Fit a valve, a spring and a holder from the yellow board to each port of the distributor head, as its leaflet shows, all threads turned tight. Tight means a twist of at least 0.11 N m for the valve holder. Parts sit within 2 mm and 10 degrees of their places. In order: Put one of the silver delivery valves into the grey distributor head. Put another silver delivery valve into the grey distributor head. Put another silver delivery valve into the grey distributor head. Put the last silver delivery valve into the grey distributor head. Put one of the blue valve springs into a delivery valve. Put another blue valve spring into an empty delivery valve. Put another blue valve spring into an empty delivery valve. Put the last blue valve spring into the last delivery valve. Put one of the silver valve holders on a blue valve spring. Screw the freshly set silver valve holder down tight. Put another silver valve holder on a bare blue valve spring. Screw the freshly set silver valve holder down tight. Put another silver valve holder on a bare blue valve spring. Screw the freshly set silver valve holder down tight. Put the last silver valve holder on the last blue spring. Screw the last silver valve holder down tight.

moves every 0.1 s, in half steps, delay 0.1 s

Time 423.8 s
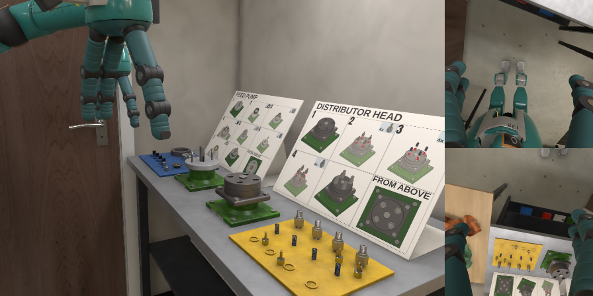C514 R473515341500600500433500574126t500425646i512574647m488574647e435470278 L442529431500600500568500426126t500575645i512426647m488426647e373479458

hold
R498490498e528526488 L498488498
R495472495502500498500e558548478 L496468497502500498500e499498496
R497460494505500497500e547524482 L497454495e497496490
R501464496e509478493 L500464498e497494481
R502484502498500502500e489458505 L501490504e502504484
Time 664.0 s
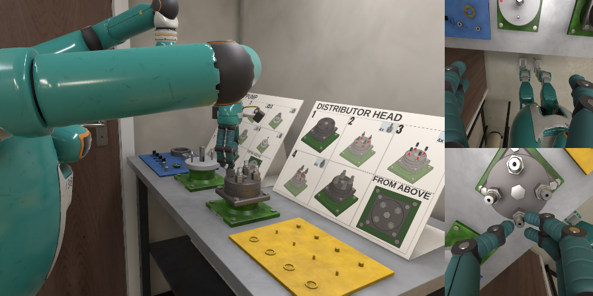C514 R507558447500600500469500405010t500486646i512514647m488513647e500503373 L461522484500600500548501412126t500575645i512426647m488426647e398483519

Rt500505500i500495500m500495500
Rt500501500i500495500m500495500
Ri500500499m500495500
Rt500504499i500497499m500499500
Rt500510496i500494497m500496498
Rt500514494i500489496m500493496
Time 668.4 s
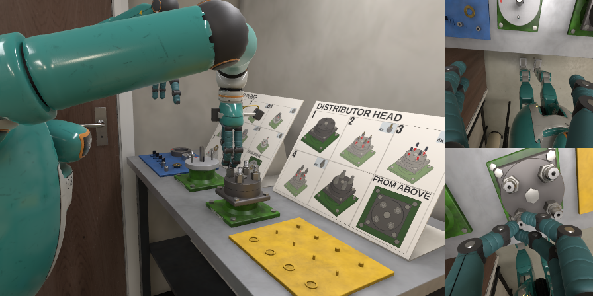C514 R507558447500600501524500403000t500492645i512511647m488501644e497490373 L461522484500600500548501412126t500575645i512426647m488426647e398483519

Rt500498500i500502500m500502500
Rt500498500i500503500m500503500
Rt500497499i500503499m500504500
Rt500494499i500505499m500509501
Rt500494500m500510502
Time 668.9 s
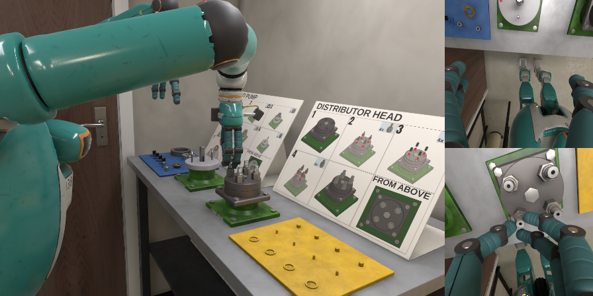C514 R506558447500600500524500403004t500488645i512514647m488504644e497490373 L461522484500600500548501412126t500575645i512426647m488426647e398483519

Ri500502500m500509502
Ri500499501m500506502
Rm500504501
R500498498500470500500i500499500
R501498494500426500500
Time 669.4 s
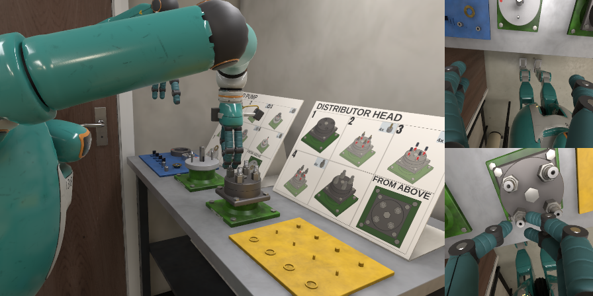C514 R506558447500600500527500404015t500483645i512516647m488514646e497490373 L461521484500600501548501412126t500575645i512426647m488426647e398483519

R502500492500400498500
R501500494500392498500e503508495
R503500497500390498500
R505498497500388498500
R505502497500388500500
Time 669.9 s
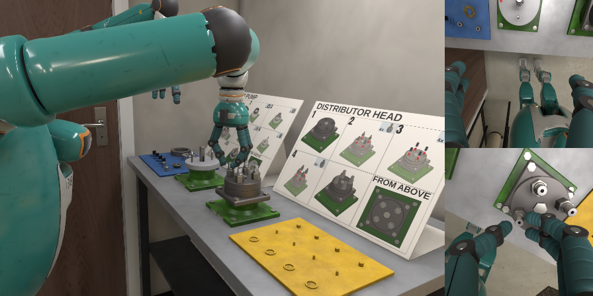C514 R507558445500600500593500464016t500483645i512516647m488515646e498492371 L461521484500600501548501412126t500575645i512426647m488426647e398483519

R507500497500390500500e502508499
R506500501500390498500
R506500501500390498500
R504500501500388500500
R505500503500388500500e501506502
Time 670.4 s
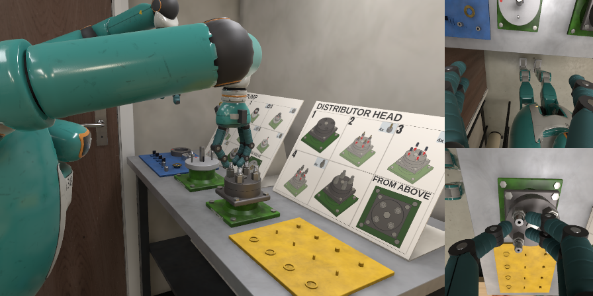C514 R508558445500600500579500561016t500483645i512516647m488515646e499496371 L461521484500600501548501412126t500575645i512426647m488426647e398483519

R505500505502390499500
R503500505502390499500
R503498505500390498500
R501500504500390498500e496504507
R499500506500388498500
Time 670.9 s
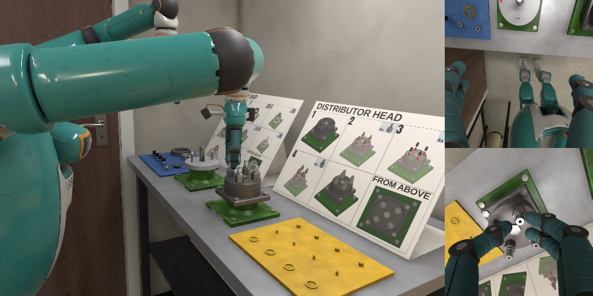C514 R509558446500600500490500599016t500483645i512516647m488515646e499499372 L461521484500600501548501412126t500575645i512426647m488426647e398483519

R499500506500388498500
R497504505500390500500
R497500503500390500500e501502504
R497498503500388498500
R495500503500388498500
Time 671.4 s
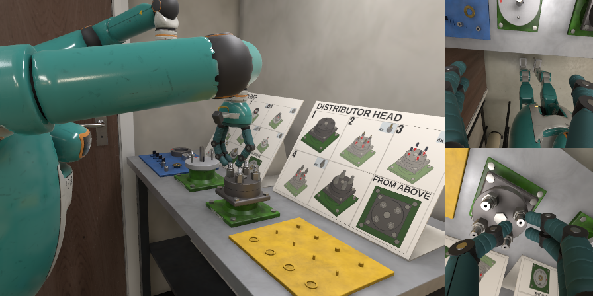C514 R509558447500600500410500543016t500483645i512516647m488515646e499500374 L461522484500600500548501412126t500575645i512426647m488426647e398483519

R493500503502390499500
R494500501502390499500e500502500
R496500499500390498500
R496500499500390498500
R495504497500388500500
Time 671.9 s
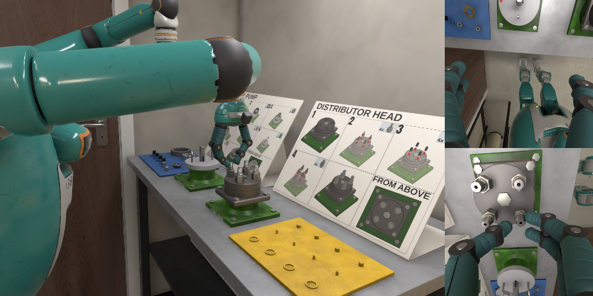C514 R507558448500600500416500446016t500483645i512516647m488515646e499502374 L461521484500600501548501412126t500575645i512426647m488426647e398483519

R495502497500388498500t500501500i500499500e503502497
R497500497500418498500t500505500i500495500m500496500
R499500498500462500500
R500500500t500505500i500495500m500496500
Rt500505500i500495500m500496500
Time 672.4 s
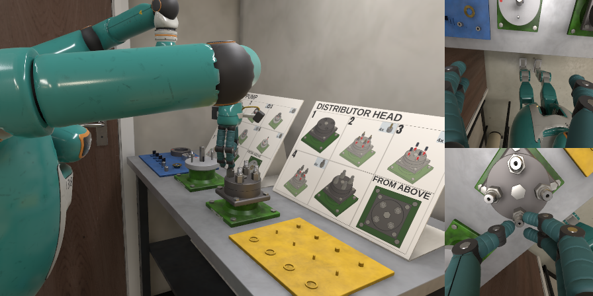C514 R506558447500600500470500405008t500487645i512512647m488512646e500503373 L461521484500600501548501412126t500575645i512426647m488426647e398483519

Rt500505500i500499500m500496500
Rt500499500m500496501
Ri500500499m500496500
Rt500499499m500495500
Rt500506498i500496498m500498498
Rt500510497i500493498m500497498
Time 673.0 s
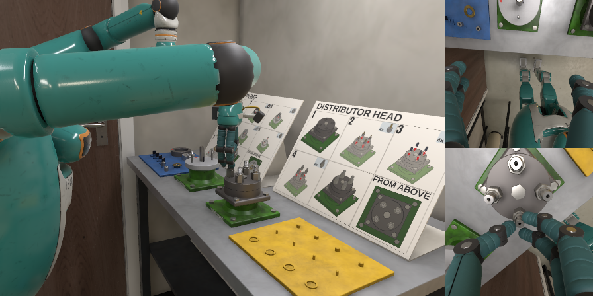C514 R507558447500600500469500405004t500488645i512512647m488506647e500503373 L461522484500600501548501412126t500575645i512426647m488426647e398483519

Rt500508497
Rt500507498
R500500500500526500500
R502500500500566500500i500493498
R504500501500594500500i500493497e498494501
R506500501500602502500t500507497
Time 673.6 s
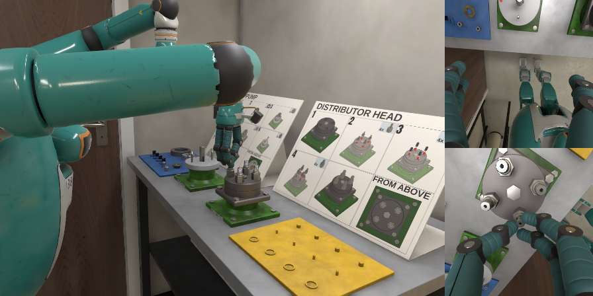C514 R507558447500600500441500419000t500491646i512511647m488504645e499503373 L461522484500600500548501412126t500575645i512426647m488426647e398483519

R506500501500602502500t500508496i500492497m500498499
R504502501500602502500t500508496i500491497e500494502
R504500501500602502500t500505498i500494498m500501500
R504500501500604502500m500501500
R502500499500604500500t500506498i500492497m500499500
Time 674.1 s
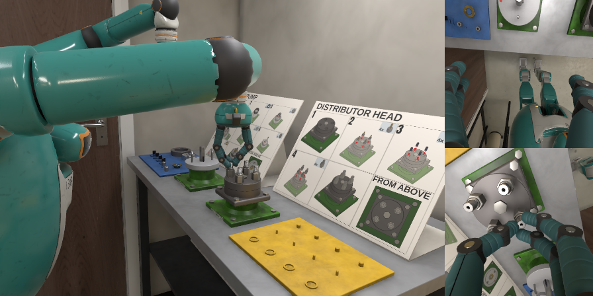C514 R508558447500600500400500500000t500492645i512511647m488504644e499501374 L461522484500600501548501412126t500575645i512426647m488426647e398483519

R504500499500602500500t500507496i500491496m500498499e500490498
R504500499500602502500t500509496i500490496m500497499
R504500499500602502500t500510495i500489495m500497498
R502500499500604500500t500511495i500488495m500496498
R503500497500604500500t500512494m500496498e499490496
